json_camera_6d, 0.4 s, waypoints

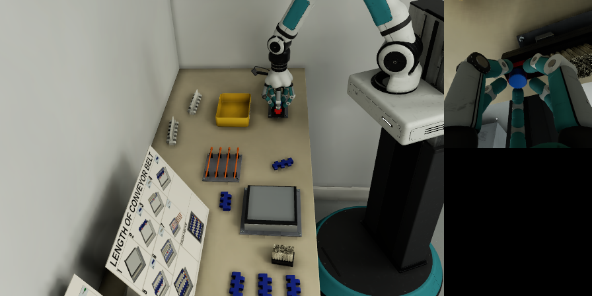R 219 -177 1762, 6 78 62, 98 -17 12, 34, tips 0 -25 146, 24 -8 147, 15 20 147, -15 20 147, -24 -8 146. Base. Camera 1056, -6 -78 -62
{"arm": {"position": [0.219, -0.177, 1.762], "rotation": [-0.196, -0.603, 0.773, 0.979, -0.170, 0.116], "gripper": 0.034, "thumb": [0.000, -0.025, 0.146], "index": [0.024, -0.008, 0.147], "middle": [0.015, 0.020, 0.147], "ring": [-0.015, 0.020, 0.147], "little": [-0.024, -0.008, 0.146]}, "base": [0.000, 0.000, 0.000]}

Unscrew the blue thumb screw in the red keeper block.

{"arm": {"position": [0.220, -0.177, 1.761], "rotation": [-0.200, -0.603, 0.772, 0.978, -0.172, 0.119], "gripper": 0.028, "thumb": [0.000, -0.021, 0.146], "index": [0.020, -0.006, 0.147], "middle": [0.012, 0.016, 0.147], "ring": [-0.012, 0.016, 0.147], "little": [-0.020, -0.007, 0.146]}, "base": [0.000, 0.000, 0.000]}
